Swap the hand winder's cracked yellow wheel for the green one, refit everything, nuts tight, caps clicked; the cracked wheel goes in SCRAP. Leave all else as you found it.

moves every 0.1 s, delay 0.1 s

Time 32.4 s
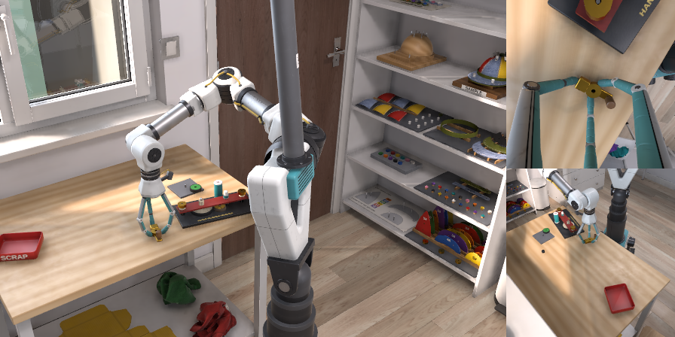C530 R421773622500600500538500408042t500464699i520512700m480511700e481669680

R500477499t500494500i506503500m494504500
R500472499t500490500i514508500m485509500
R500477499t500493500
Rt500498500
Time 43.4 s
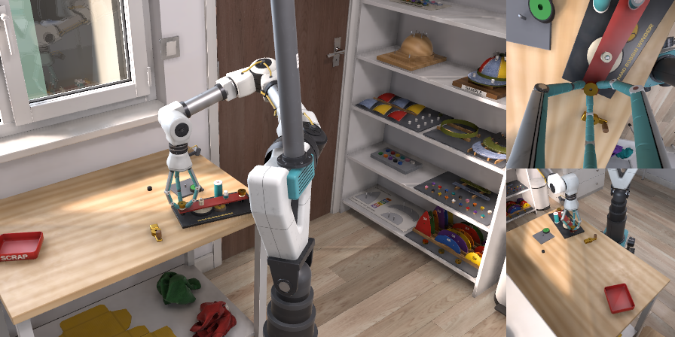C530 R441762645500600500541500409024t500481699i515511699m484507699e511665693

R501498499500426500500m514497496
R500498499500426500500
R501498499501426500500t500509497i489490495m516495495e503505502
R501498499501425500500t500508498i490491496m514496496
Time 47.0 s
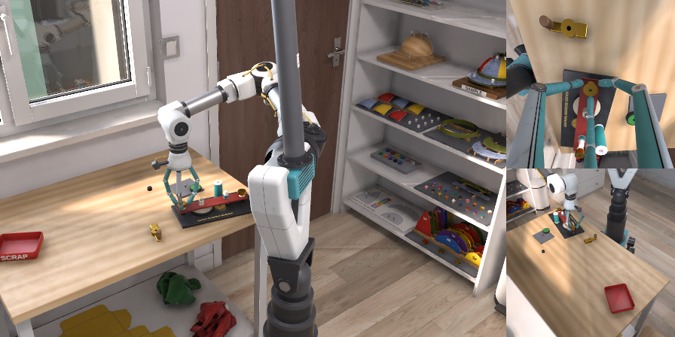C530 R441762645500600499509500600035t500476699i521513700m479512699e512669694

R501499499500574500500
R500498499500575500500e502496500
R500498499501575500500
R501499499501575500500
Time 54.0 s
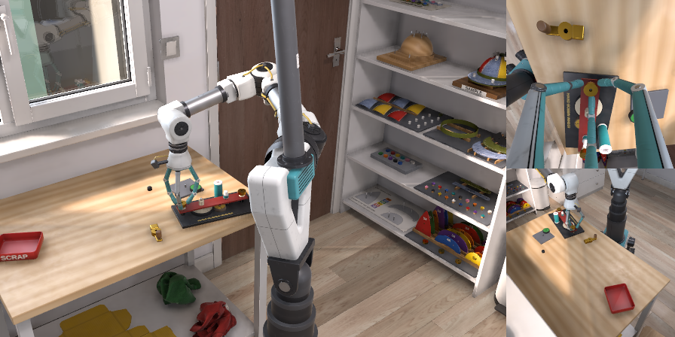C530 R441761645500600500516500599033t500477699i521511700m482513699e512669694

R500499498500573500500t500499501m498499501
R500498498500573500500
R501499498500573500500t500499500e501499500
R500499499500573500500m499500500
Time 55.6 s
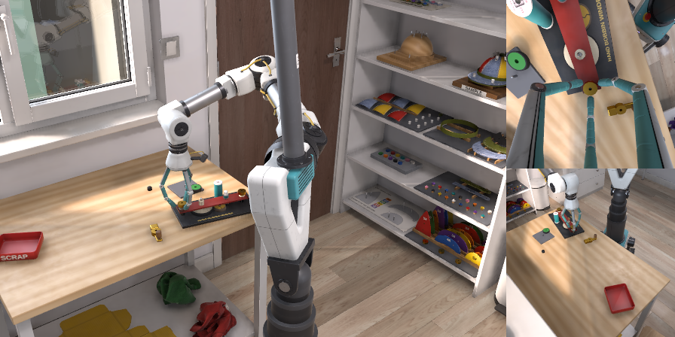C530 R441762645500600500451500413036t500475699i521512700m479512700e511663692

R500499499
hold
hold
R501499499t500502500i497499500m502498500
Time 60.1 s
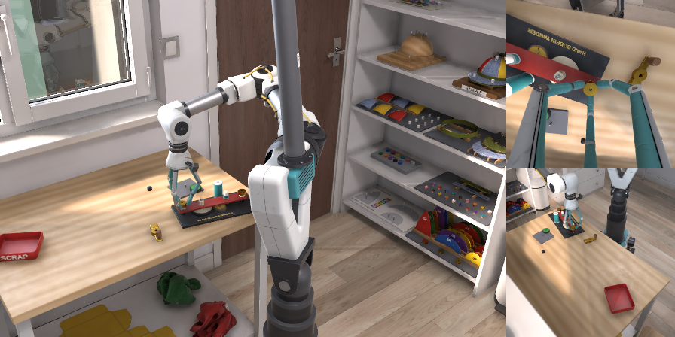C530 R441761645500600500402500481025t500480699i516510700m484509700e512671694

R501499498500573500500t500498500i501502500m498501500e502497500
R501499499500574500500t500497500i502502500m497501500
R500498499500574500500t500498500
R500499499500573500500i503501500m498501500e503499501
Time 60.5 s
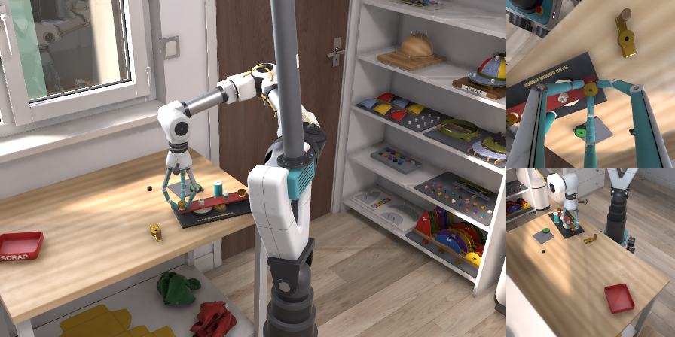C530 R441761645500600500420500560031t500478699i518512700m481510700e512670694

R501499499500573500500t500499500m499501500
R501499499500574500500e502498500
R501499498500574500500
R500499499500574500500m500501500e502496500
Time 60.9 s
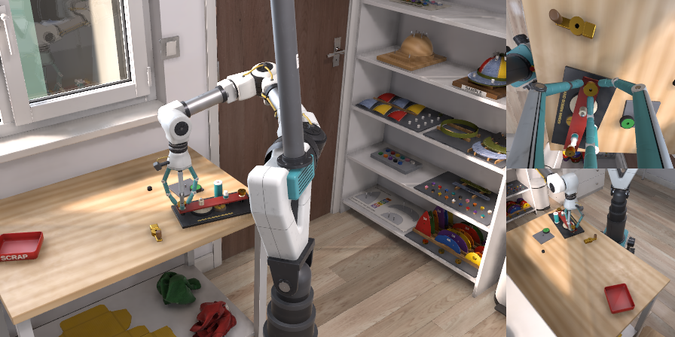C530 R441761645500600500496500600035t500476699i521513700m479511700e512669694

R500499499500573500500
R500498499500573500500
R501499499500574500500e502497500
R501499499500574500500
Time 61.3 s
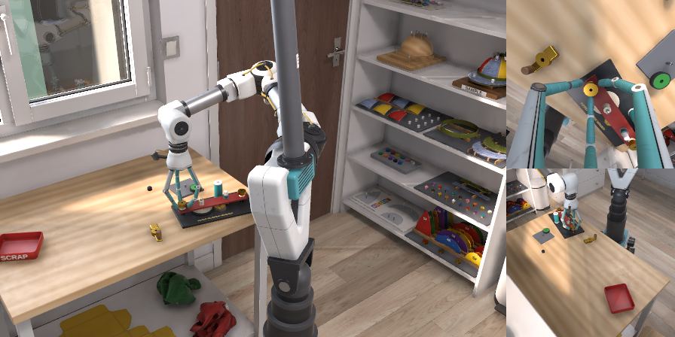C530 R441761645500600499575500566036t500476699i521513700m479512700e512668694

R501499499500574500500
R500498498500573500500e500496499
R501499498500573500500
R500498498500573500500
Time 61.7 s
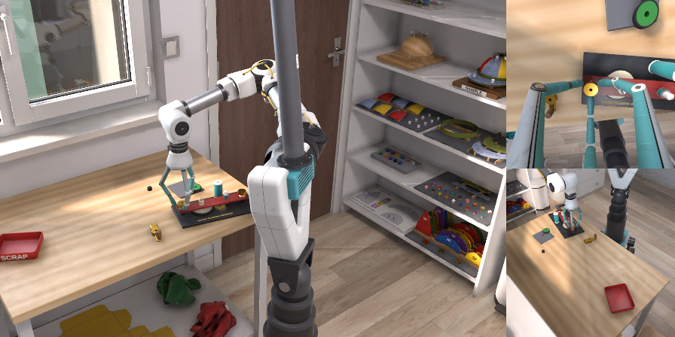C530 R441761645500600499599500483036t500476699i521513700m479512700e512667694

R501499499500574500500e499498499
R500499499500574500500
R500499499500574500500
R500498498500574500500e501496500
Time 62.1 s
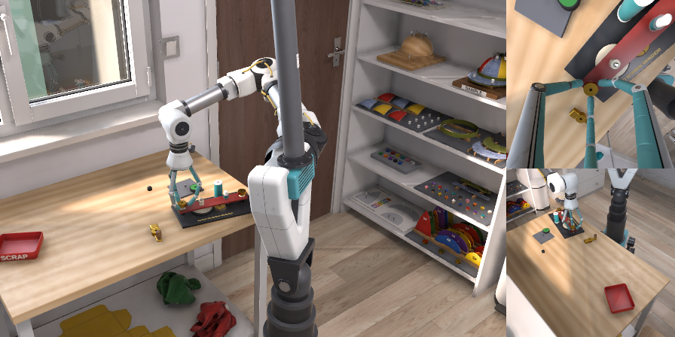C530 R441761645499600500549500413036t500476699i521513700m479512700e512665693

R501499499500574500500
R501499499500573500500e501494499
R501499499500569500500
R500498499500549500500
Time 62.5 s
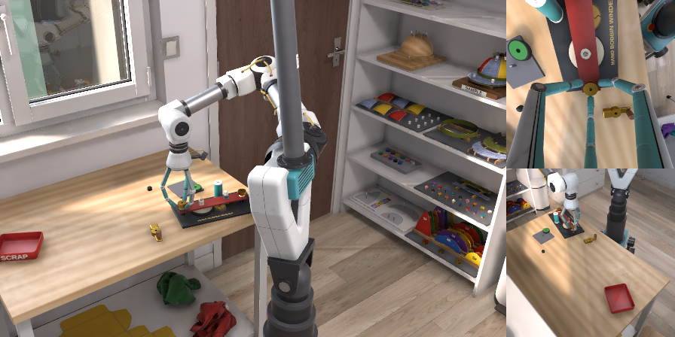C530 R441761645500600500463500407036t500476699i521513700m479512700e511664693

hold
R500499499500508500500
hold
hold
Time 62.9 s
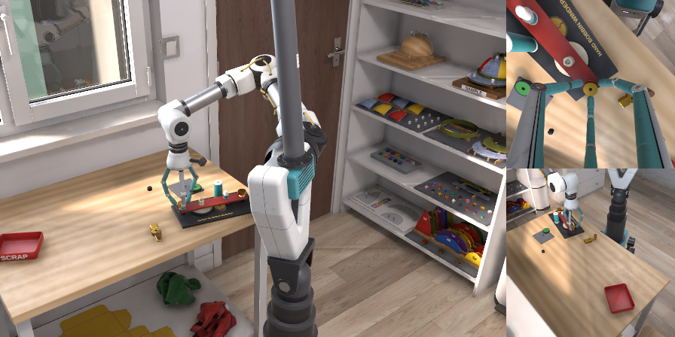C530 R441761645500600500428500431036t500476699i521513700m479512700e511663692

R501499498t500502500i497498500m503498500
R501500498500499500500t500504500i495497500m505497500
Rt500504500
R500499499500498500500t500504500i495497500m505497500
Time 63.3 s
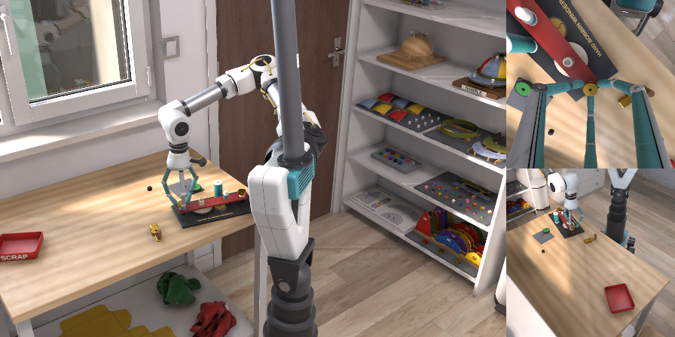C530 R441762645500600500428500431028t500479699i517510700m482510700e511663692

R500499499500497500500t500500501i495497500m501499500
R500499499500492500500t500502500i497498499m504498499
R500498499500472500500t500507497i491495496m510495496
R500498499500450500500t500512496i487492494m515492494e503503502
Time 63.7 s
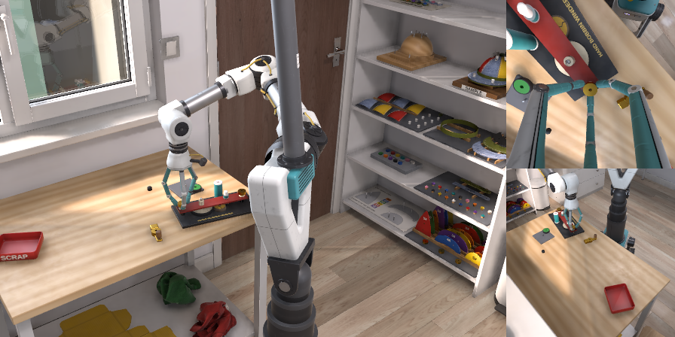C530 R441762645500600500433500426026t500479700i516510700m483509700e511663692

R501497499500434500500i487491495
R501496498501428500500i486490495m515493495
R501496498501426500500t500511496i485489494m516493494e503504502
R501496498500426500500m517493494e502503501
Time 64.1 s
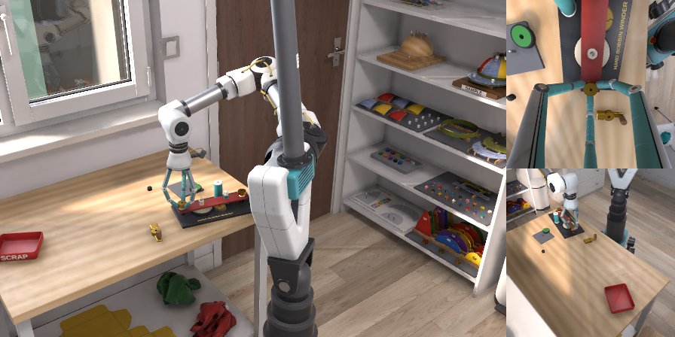C530 R441761645500600500503500400024t500481699i515510699m484508699e511664693

R500496498500426500500e504503502
R500496499500426500500t500511497e503506502
R500496499500426500500e503505502
R500496499500427500500e503505502
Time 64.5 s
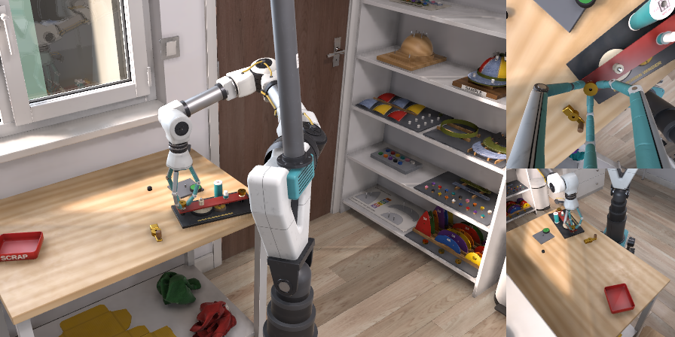C530 R441761645500600500580500440023t500481699i515510700m484508699e512665693

R501496499500427501500e503504501
R501496499500426501500i485487493m517494494
R501496499500426501500
R500496498501426500500
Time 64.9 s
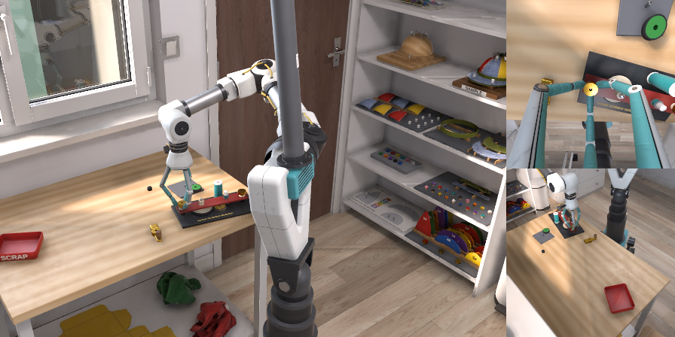C530 R441761645500600499597500524023t500481699i515510700m484508699e512667694

R500496498501426500500e501503501
R500496498501426500500e501503501
R500496499500427500500e502503501
R500496499500427500500e502504501
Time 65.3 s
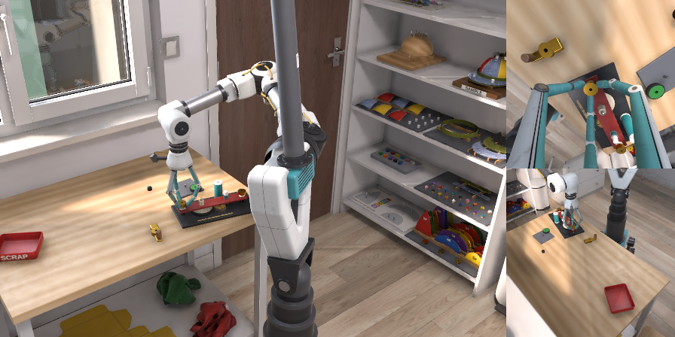C530 R441761645500600500543500590023t500481699i515510700m485508699e512668694

R500496498500426500500i485487493m517495494e502504501
R501499498500426500500e502504501
R500500499500426500500
R500499499500427500500
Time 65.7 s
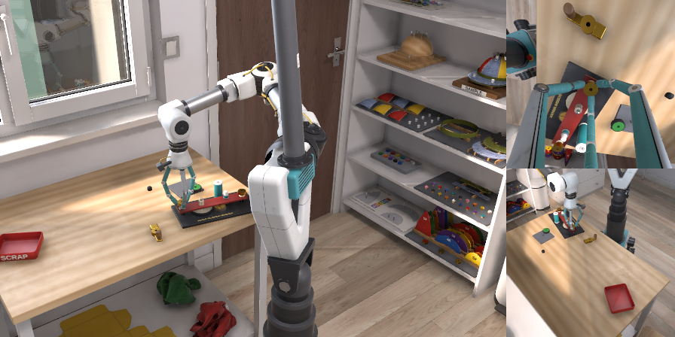C530 R441760645500600500457500590024t500481699i517508700m486510699e512669694

R500499498500426500500i483490494m514492495e502503501
R500499498500426500500
R500499498500426500500i482493494m513490495
R501499499501431500500
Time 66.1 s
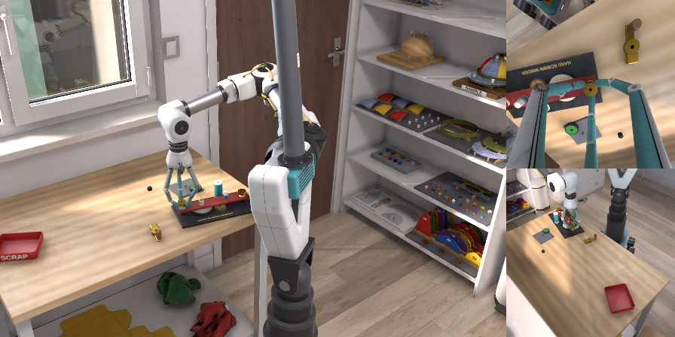C530 R441761645500600500403500523023t500481699i517507699m486511699e512670694

R501499499501451500500i482494494m514490495
hold
R501498498500492500500
hold
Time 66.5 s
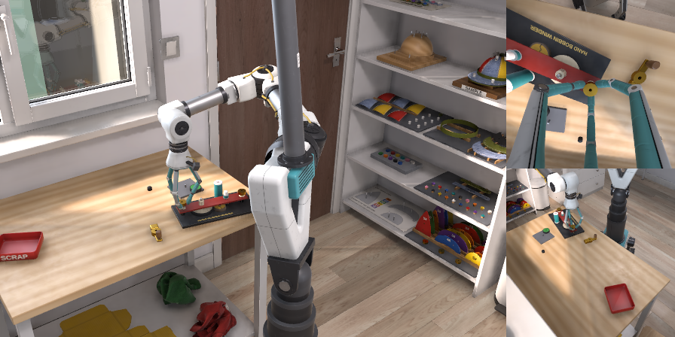C530 R441761645500600500405500470023t500481699i516508699m485510700e512672694

R500498499
hold
R500498499
R501493499i483493494m515489494
R499487498e501492499
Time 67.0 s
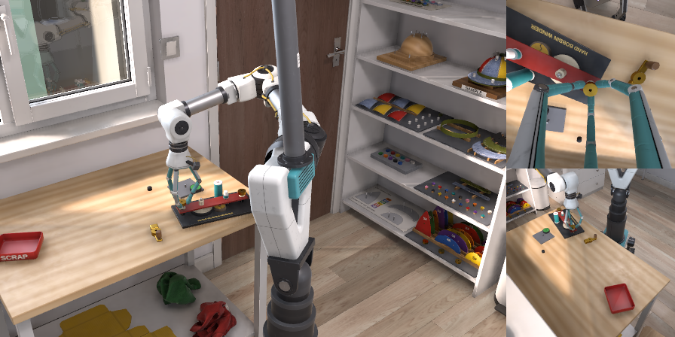C530 R441761645500600500405500469023t500481699i515508699m485510700e512672694

R488481494e491489496
R474481488
R457490482
R446502478
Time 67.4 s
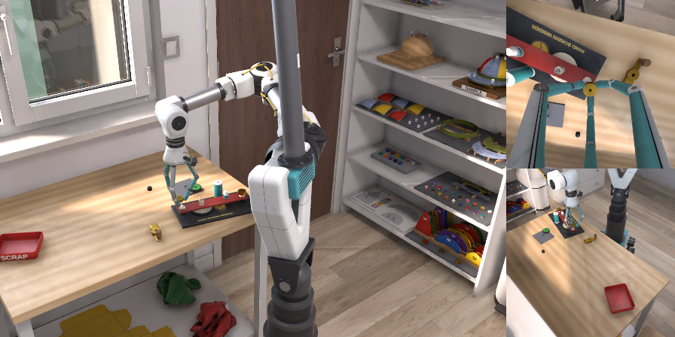C530 R437756643500600500405500470023t500481699i515508699m484509700e509668693

R440513475
R438518475500500500500
R440523475
R443527477e449516467
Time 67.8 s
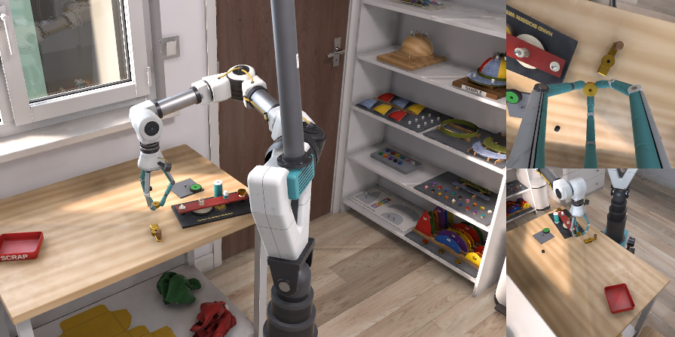C530 R417759636501600500405501470023t500481699i515509699m484509700e489670685

R452529480i483494494
R463528484
R479522490e483520487
R491513496e492517495
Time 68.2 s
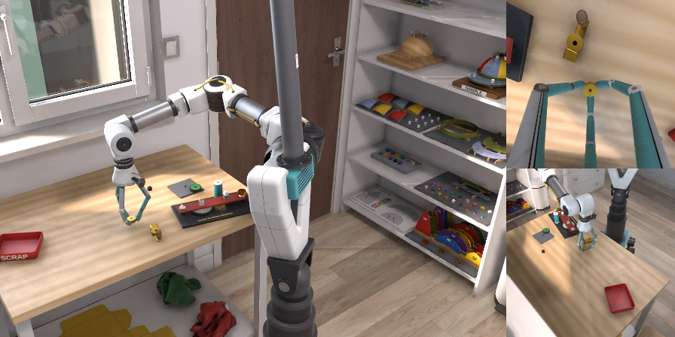C530 R399769629501600500405501470023t500481699i514509699m484509700e473675674

R498506499
R501503500
hold
hold
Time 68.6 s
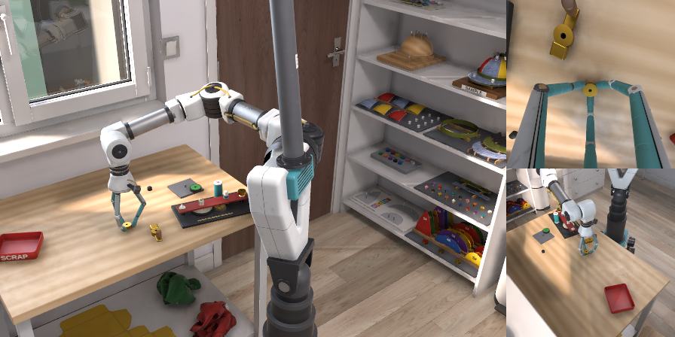C530 R396773628501600500405501470023t500481699i514509699m484509700e471679673

R500500498t500505498i492496497m508495497
Rt500499500i500500501m500500501
Ri501501500m499500500
R501499499t500499500i502501500m499501500
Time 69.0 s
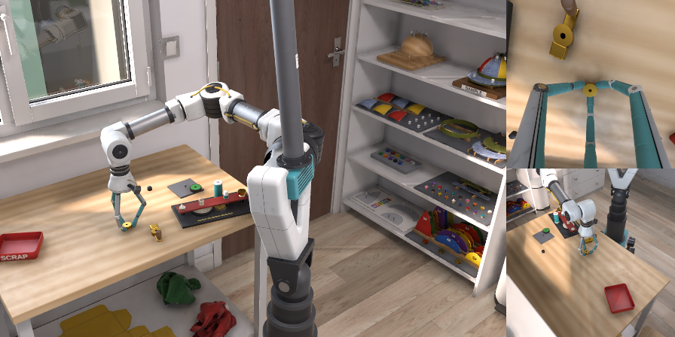C530 R396773628500600500405500470025t500480699i515509699m483509700e471679673

R501497499t500498500m498501500
R501493499t500497500i502501500m498502500
R500487499t500491501i508505500m492505500
R502482499500503500500i509505500m492505500
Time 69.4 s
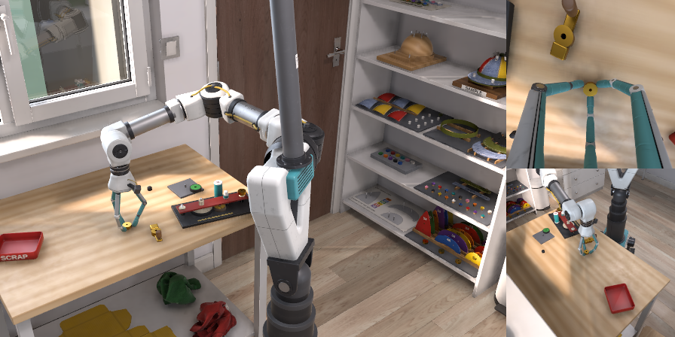C530 R397772628500600500405500470031t500477699i517511699m481511700e471679673

R512479503500520500500i508504500
R523478508500540500500t500498500
R532478512500556500500e528484521
R535480514500563500500t500499500e530483521
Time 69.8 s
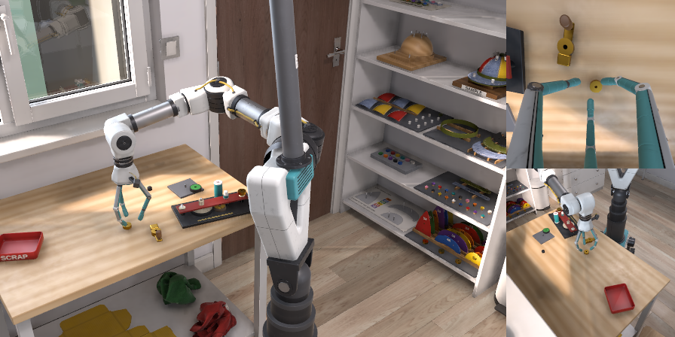C530 R401765630500600500400500498048t500470700i526515700m473515700e474676675

R537483514500566499500e531485520
R537484513500567499500e531489519
R537485513500568499500e532489518
R537486513500567500500e533490517
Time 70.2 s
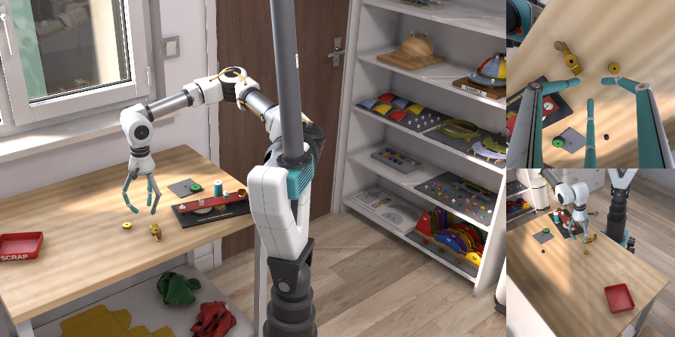C530 R414759635500600500428500570049t500469700i527515700m473515700e485670683

R537486513500567500500e536490517
R537487513500567500500e537491516
R537487513500567499500e537494515
R536489513500567499500e538494514
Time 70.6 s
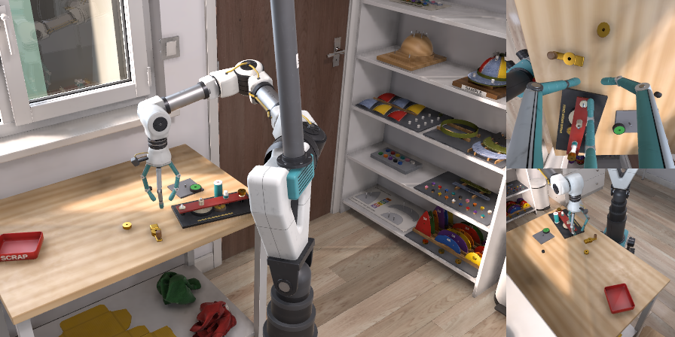C530 R427755640499600500501500600049t500469700i527515700m473515700e498666688

R536490514500567499500e538496513
R537491513500567500500e541498512
R537492513500567500500e540500510
R537492513500567499500e542500510
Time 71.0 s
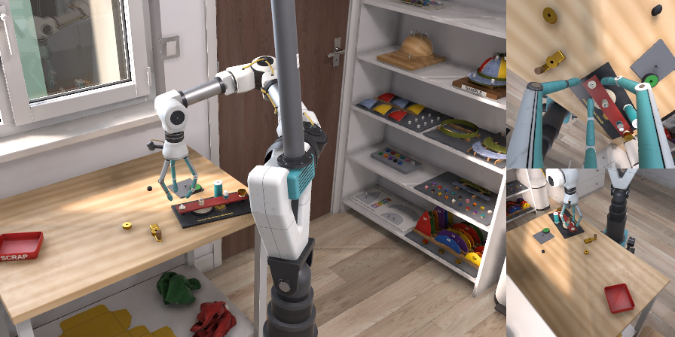C530 R440752645499600500573501568049t500469700i527515700m473515700e511664693

R537493513500568499500e541503508
R537494513500568499500e542505507
R536494514500567500500e544509506
R536493514500567500500e544510504
